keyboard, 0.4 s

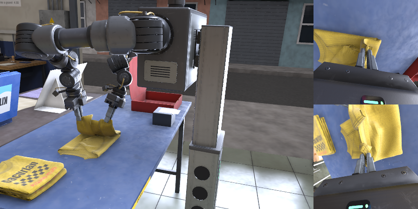R -214 415 1118, -34 89 -29, 26 38 89, 7. L -351 418 1148, 7 97 24, 27 -25 93, 8. Base. Camera 1331, 1 28 96, 100 -4 0

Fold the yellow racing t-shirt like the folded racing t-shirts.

R> a1 s4 i1 L> a1 s4 x1
